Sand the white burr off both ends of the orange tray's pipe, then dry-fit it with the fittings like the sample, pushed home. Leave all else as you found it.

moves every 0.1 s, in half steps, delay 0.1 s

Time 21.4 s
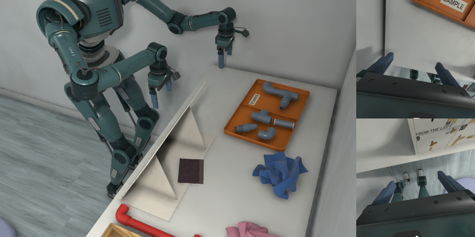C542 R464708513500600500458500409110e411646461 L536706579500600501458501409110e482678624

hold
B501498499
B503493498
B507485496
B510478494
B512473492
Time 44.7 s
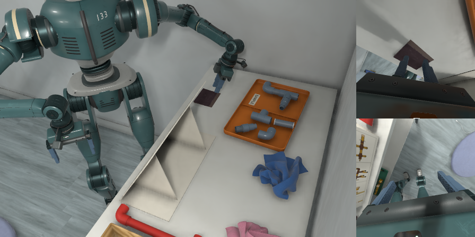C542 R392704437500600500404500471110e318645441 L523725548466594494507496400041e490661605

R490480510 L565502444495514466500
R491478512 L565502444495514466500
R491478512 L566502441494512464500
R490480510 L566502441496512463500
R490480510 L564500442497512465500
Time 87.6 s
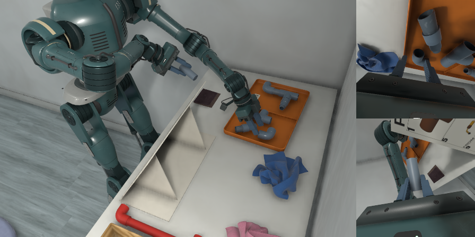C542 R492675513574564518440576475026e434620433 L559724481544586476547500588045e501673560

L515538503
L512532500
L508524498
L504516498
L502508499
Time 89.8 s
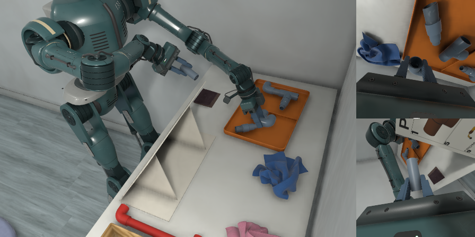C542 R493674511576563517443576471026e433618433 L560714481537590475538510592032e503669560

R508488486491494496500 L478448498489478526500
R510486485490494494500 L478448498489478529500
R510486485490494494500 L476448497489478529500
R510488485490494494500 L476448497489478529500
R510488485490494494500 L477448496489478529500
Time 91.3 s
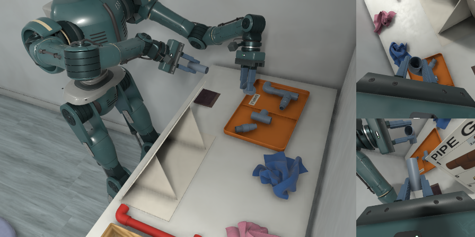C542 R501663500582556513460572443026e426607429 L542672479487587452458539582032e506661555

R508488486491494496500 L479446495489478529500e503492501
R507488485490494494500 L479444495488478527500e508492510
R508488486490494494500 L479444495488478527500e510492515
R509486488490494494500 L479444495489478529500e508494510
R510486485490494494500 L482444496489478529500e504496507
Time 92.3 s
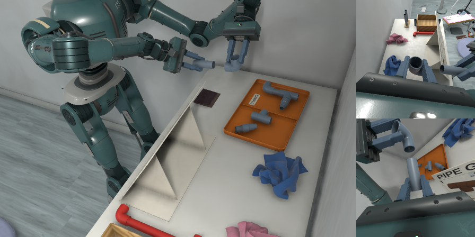C542 R506657493586550512473564428026e421600428 L530643477473563427415521549032e508660557

L478492510498496505500
hold
hold
hold
hold
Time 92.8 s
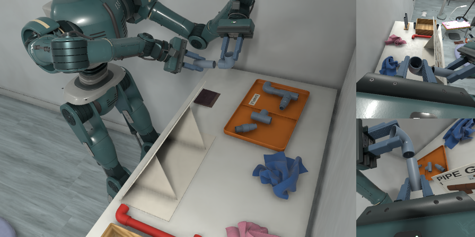C542 R506656492586549512474564427026e421600428 L526642479473561426413518546032e507663559

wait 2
R504498498 L493502495499502498500
R507498496 L486502492498504496500
R509498495 L485502494
R507498496 L491502500
R505498497 L495502503
R505498497 L496502505
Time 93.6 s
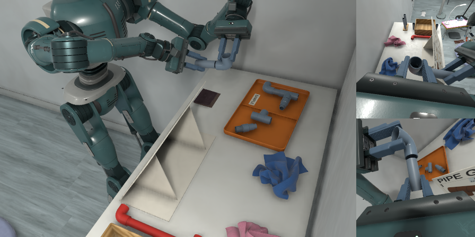C542 R508656491586549513474564427026e421600428 L524642478473561426414520548032e506664558

R508498493 L493502504501502502500
R510496492499502498500 L490502503503502505500e506496511
R515494490 L486504503504502507500e509494516
R519492485498504496500 L483506507505502509500e505498513
L481506506505504509500e501500506
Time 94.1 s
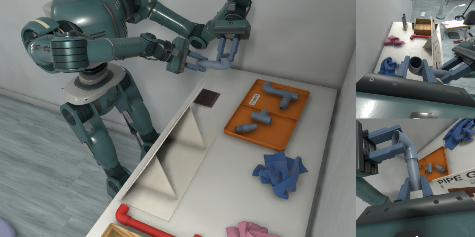C542 R508656491586550513474564427026e421600428 L523642478472561426414519547032e507663561

hold
R520490482
hold
hold
R522490481497506495500 L481508503508504510500
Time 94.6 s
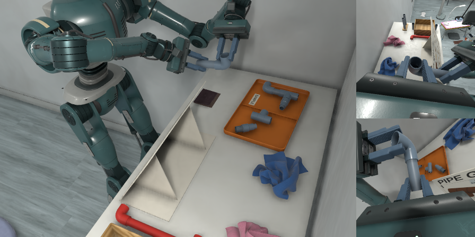C542 R509656491586550513474564427026e421600428 L522642479472561426414519548032e507663562

R522490481 L481510503508504510500
R522490481497506495500 L480510504508506510500
R523488480
L481508506
R522488481
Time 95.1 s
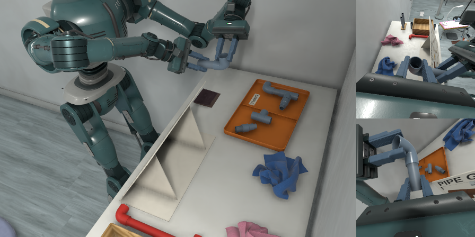C542 R509656490586550512473563427026e421600428 L522643479470561427414516548032e507663561

hold
hold
hold
R522490481 L481510506
R523488480496504493500 L477510508
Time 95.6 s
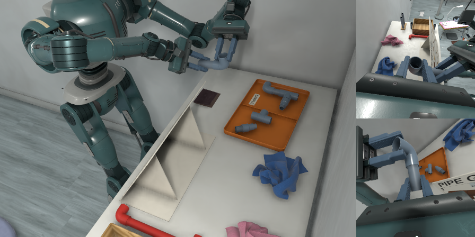C542 R510655490586550512473563427026e421599428 L521643479470561427414517548032e507663562

R525488479496506493500 L477510508
R527486478 L476510506508504510500
R528486476499508494500 L476512506508506511500
hold
R522488481497506495500 L481508503506506506500
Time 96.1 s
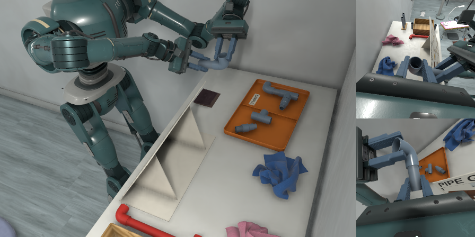C542 R510656490586550513474563427026e421600428 L521643479472561426414517547032e507664562

R514492488498504496500 L488506502504504503500
R509496495499502498500 L494504501502504499500
R504498500500500500500 L498504501500502496500
R503498501
L498502501
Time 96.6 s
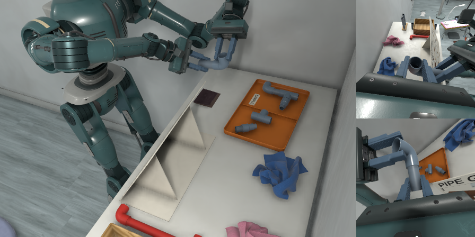C542 R510656490586549512474563427026e421600428 L521643479473561426414519548032e507664562

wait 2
R500498500500498500513
L500502500
hold
L502500499
hold
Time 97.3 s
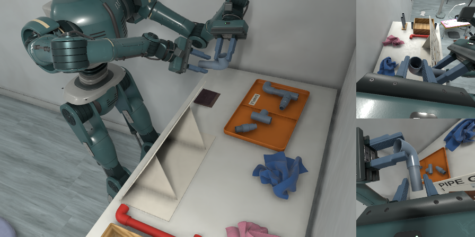C542 R510655490586549513474564427039e421600428 L521643479472561426415520548032e507664563

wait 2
R476488497e482482496
R455476493 L500500496
R455474493 L501500481503500494500
R466480496 L504502466509500488500
R477488496498500501500 L508506452514498483500
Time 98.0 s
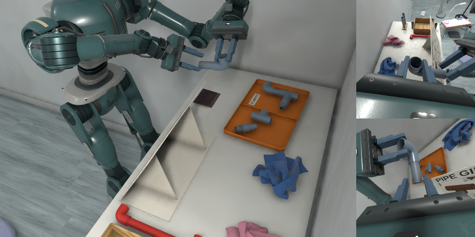C542 R503651489586549513474564427039e415596426 L521643478473562426415521548032e507663561

R485492497 L511506441516498480500
R490496499 L513506432520498478500
L513506424522498474500
L513506420522498474500
L512504425521498475500
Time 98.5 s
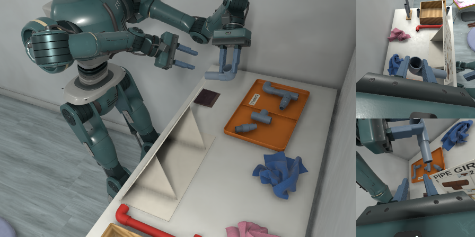C542 R499649488586550513474563427039e412594425 L525645459489579440420529552032e507646544

L509502454514498483500
hold
L502500499499500498500
hold
hold
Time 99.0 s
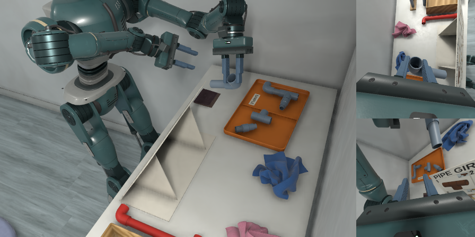C542 R499649489586550513474563427039e412594425 L526645451498584446422532554032e506641539

B500500501
B500501508
B500504522
B500506538
B500508552
